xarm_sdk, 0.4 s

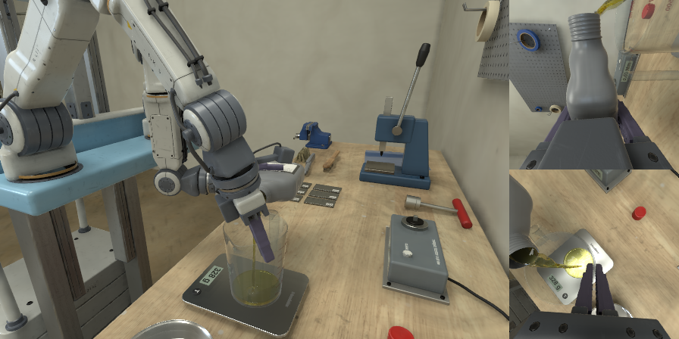R 756 -137 144, 18 27 -94, 70 -71 -7, 5. L 707 47 195, 94 34 -3, 1 -12 -99, 57. Camera 917 -527 438, -40 86 -33, 91 42 -1
right.set_servo_cartesian([755.7, -137.3, 143.9, -175.7, -18.7, 43.3])
right.set_gripper_position(51)
left.set_servo_cartesian([707.2, 47.4, 195.0, -91.5, -6.5, -69.9])
left.set_gripper_position(608)

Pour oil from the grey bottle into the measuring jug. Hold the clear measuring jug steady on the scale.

right.set_servo_cartesian([755.4, -137.4, 143.9, -175.6, -18.7, 43.3])
right.set_gripper_position(66)
left.set_servo_cartesian([707.2, 47.3, 196.7, -91.1, -4.9, -70.0])
left.set_gripper_position(500)
